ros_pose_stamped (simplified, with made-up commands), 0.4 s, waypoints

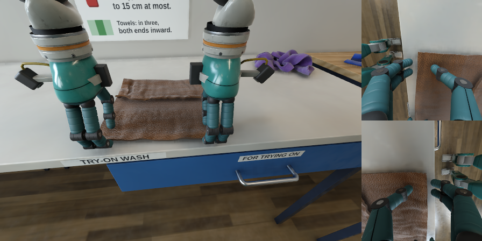R 408 -90 845, -1 0 -100, -100 3 1, 37, tips 0 -27 146, 12 26 146, -12 27 147. L 417 122 845, 0 0 -100, 100 -4 0, 37, tips 0 27 146, 12 -26 147, -12 -26 147. Base. Head -6 40. Camera 193 -8 1052, 76 -8 -64, -10 -100 0
right_pose: {position: {x: 0.4078, y: -0.0903, z: 0.8452}, orientation: {x: 0.697, y: -0.718, z: -0.002, w: 0.002}}
right_gripper: {position: 0.0365}
right_thumb: {thumb_x: 0.0000, thumb_y: -0.0273, thumb_z: 0.1456}
right_index: {index_x: 0.0115, index_y: 0.0261, index_z: 0.1462}
right_middle: {middle_x: -0.0115, middle_y: 0.0266, middle_z: 0.1466}
left_pose: {position: {x: 0.4174, y: 0.1219, z: 0.8453}, orientation: {x: -0.721, y: -0.693, z: 0.000, w: 0.000}}
left_gripper: {position: 0.0366}
left_thumb: {thumb_x: 0.0000, thumb_y: 0.0273, thumb_z: 0.1457}
left_index: {index_x: 0.0115, index_y: -0.0264, index_z: 0.1466}
left_middle: {middle_x: -0.0115, middle_y: -0.0262, middle_z: 0.1467}
base: {forward: 0.0000, left: 0.0000, turn_left: 0.000}
head: {pan: -0.100, tilt: 0.701}

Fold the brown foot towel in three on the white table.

right_pose: {position: {x: 0.4097, y: -0.0905, z: 0.8410}, orientation: {x: 0.700, y: -0.714, z: -0.002, w: 0.001}}
right_gripper: {position: 0.0364}
right_thumb: {thumb_x: 0.0000, thumb_y: -0.0275, thumb_z: 0.1458}
right_index: {index_x: 0.0115, index_y: 0.0262, index_z: 0.1461}
right_middle: {middle_x: -0.0115, middle_y: 0.0264, middle_z: 0.1465}
left_pose: {position: {x: 0.4195, y: 0.1216, z: 0.8419}, orientation: {x: -0.721, y: -0.693, z: -0.001, w: 0.000}}
left_gripper: {position: 0.0368}
left_index: {index_x: 0.0115, index_y: -0.0266, index_z: 0.1471}
left_middle: {middle_x: -0.0115, middle_y: -0.0265, middle_z: 0.1465}
base: {forward: 0.0001, left: 0.0000, turn_left: 0.000}
